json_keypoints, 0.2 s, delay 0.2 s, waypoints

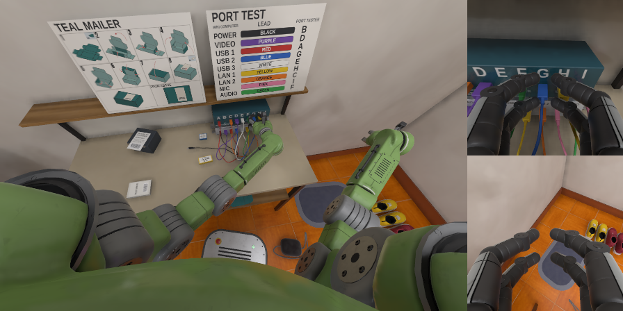R 611 -584 162, 57 -48 -67, -64 -77 0, 13, tips 18 -14 147, 18 14 146, -18 15 147, -18 -15 147. L 712 -31 135, 90 28 -34, 30 -95 0, 13, tips 18 14 147, 18 -15 147, -18 -15 146, -18 16 146. Base. Camera 101 7 739, 52 7 -85, 13 -99 0
{"right": {"points": [542.5, -526.1, 241.8, 621.5, -571.2, 161.8, 600.6, -596.2, 161.9], "thumb": [18.4, -14.4, 146.9], "index": [18.4, 14.1, 146.5], "middle": [-18.4, 14.6, 146.5], "ring": [-18.4, -14.9, 147.0]}, "left": {"points": [604.0, -65.1, 175.7, 716.5, -46.7, 134.8, 706.6, -15.3, 134.9], "thumb": [18.4, 14.4, 146.8], "index": [18.4, -14.5, 146.8], "middle": [-18.4, -14.8, 146.4], "ring": [-18.4, 15.9, 146.2]}, "base": [0.0, 0.0, 0.000]}

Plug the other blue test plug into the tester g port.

{"right": {"points": [542.2, -526.7, 241.5, 621.9, -571.1, 161.8, 601.2, -596.1, 161.7], "thumb": [18.4, -14.5, 146.9], "index": [18.4, 14.4, 146.6], "middle": [-18.4, 15.3, 146.9], "ring": [-18.4, -15.3, 146.7]}, "left": {"points": [575.0, -74.3, 211.6, 687.5, -55.6, 170.8, 677.4, -24.1, 170.7], "thumb": [18.4, 13.9, 146.2], "index": [18.4, -14.6, 146.7], "middle": [-18.4, -15.3, 146.6], "ring": [-18.4, 15.1, 146.9]}, "base": [0.1, -0.1, 0.000]}
